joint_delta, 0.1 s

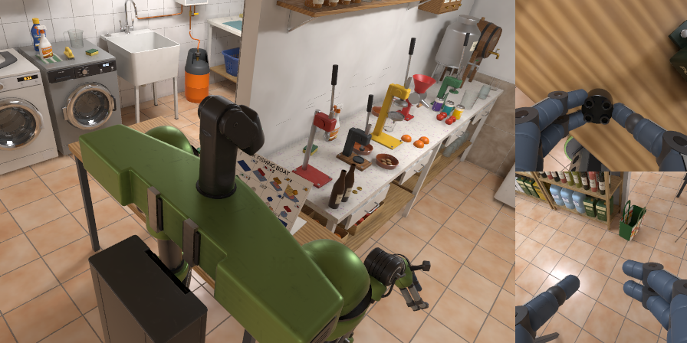R joints -1 8 131 -7 -81 129, 576 -305 389, 40 -59 -70, -84 -54 -2, 43, tips 0 -30 145, 12 30 146, -12 30 146. L joints 40 0 92 38 -85 88, 438 440 52, 7 11 -99, 66 -75 -4, 22, tips 0 18 144, 12 -21 146, -12 -20 146. Torso joints 816. Base. Camera -315 -373 1259, 63 52 -58, 70 -71 12

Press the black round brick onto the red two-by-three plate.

R500500500500500500499t500500500i500500500m500500500 L539464578483611459485t500470484i500528488m500525489 B500500500
